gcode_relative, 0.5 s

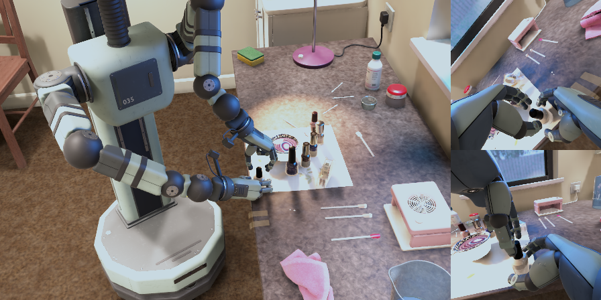R 501 159 27, -47 71 -53, 84 55 -1, 43, tips 12 11 104, 20 67 105, 5 67 105, -9 34 55. L 499 166 75, 1 -14 -99, -50 -86 12, 32, tips 13 -17 104, 20 -61 105, 6 -62 105, -9 -34 55. Camera 1313 -381 955, -67 37 -64, 53 84 -8

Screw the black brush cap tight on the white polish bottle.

T1 G91 G1 X0.6 Y-0.1 Z-0.7 A0.0 B0.0 C0.0 S37.9
T1 M100 (thumb) 0.0 3.4 0.0
T1 M100 (index) -0.1 -3.3 0.0
T1 M100 (middle) 0.0 -2.9 0.1
T2 G91 G1 X-0.8 Y0.6 Z-1.5 A-0.3 B-3.4 C3.0 S28.1
T2 M100 (thumb) -0.2 -4.5 -0.5
T2 M100 (index) -0.5 1.2 0.0
T2 M100 (middle) 0.0 3.1 -0.5
